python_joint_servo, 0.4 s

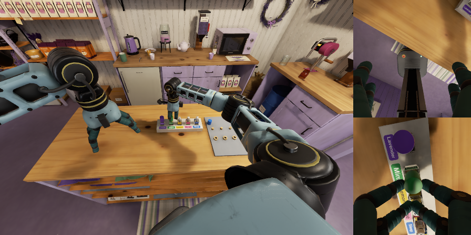R joints 61 44 -64 74 -111 90 -115, 546 -298 102, 0 0 -100, 77 -64 0, 19, tips 19 -16 130, 19 19 131, -19 5 130, -19 -5 130. L joints 104 18 -86 96 -76 97 -10, 409 8 313, 0 0 -100, 0 -100 0, 112, tips 19 66 131, 19 -66 131, -19 -66 131, -19 66 131. Torso joints 833. Head -33 47. Camera 113 -37 636, 57 -37 -73, -54 -84 0
right.servo_j([1.071, 0.771, -1.112, 1.294, -1.929, 1.565, -2.003])
right.gripper.move(0.019)
right.move_thumb(0.019, -0.016, 0.130)
right.move_index(0.019, 0.019, 0.131)
right.move_middle(-0.019, 0.005, 0.130)
right.move_ring(-0.019, -0.005, 0.130)
left.servo_j([1.813, 0.311, -1.501, 1.678, -1.325, 1.692, -0.181])
left.gripper.move(0.112)
left.move_thumb(0.019, 0.066, 0.131)
left.move_index(0.019, -0.066, 0.131)
left.move_middle(-0.019, -0.066, 0.131)
left.move_ring(-0.019, 0.066, 0.131)
torso.move(0.833)
head.move(-0.575, 0.821)

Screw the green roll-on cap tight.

right.servo_j([1.048, 0.774, -1.088, 1.326, -1.946, 1.576, -1.646])
right.gripper.move(0.005)
right.move_thumb(0.019, 0.003, 0.122)
right.move_index(0.019, -0.011, 0.115)
right.move_middle(-0.019, -0.021, 0.112)
right.move_ring(-0.019, 0.021, 0.111)
